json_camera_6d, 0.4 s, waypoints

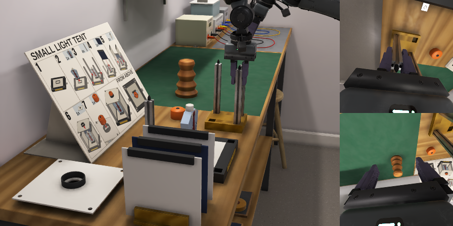R 296 -292 1671, -35 83 43, -30 34 -89, 94. L 224 -106 1446, 1 93 37, -95 -10 28, 24. Base. Camera 606, -1 -93 -36
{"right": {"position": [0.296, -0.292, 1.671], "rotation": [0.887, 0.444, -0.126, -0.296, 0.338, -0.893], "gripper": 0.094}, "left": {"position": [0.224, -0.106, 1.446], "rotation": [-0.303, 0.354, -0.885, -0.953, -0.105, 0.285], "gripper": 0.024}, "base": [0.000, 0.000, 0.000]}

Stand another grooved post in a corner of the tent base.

{"right": {"position": [0.295, -0.292, 1.671], "rotation": [0.887, 0.445, -0.126, -0.296, 0.338, -0.893], "gripper": 0.094}, "left": {"position": [0.214, -0.136, 1.400], "rotation": [-0.304, 0.352, -0.885, -0.953, -0.108, 0.284], "gripper": 0.000}, "base": [0.000, 0.000, 0.000]}
